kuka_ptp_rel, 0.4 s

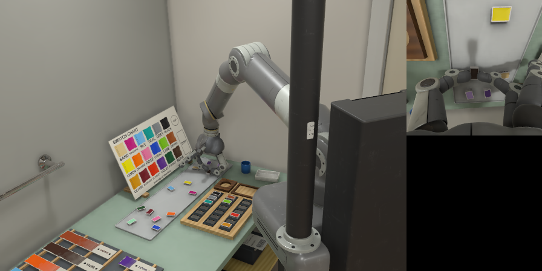R joints -11 63 -5 72 -1 47 -54, 744 117 17, 8 7 -99, 73 67 11, 11, tips 0 -19 158, 30 117 164, 0 16 160, -30 116 163. Torso joints 772. Base. Camera -659 500 843, 88 -23 -41, -28 -96 -6

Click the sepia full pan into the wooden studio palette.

PTP_REL {A1 2.65, A2 -7.85, A3 3.45, A4 9.74, A5 -2.77, A6 -0.83, A7 -11.95}
GRIP(0.0)
SET_index({index_x 0.0, index_y -2.6, index_z 1.7})
SET_ring({ring_x 0.0, ring_y -3.6, ring_z 2.8})
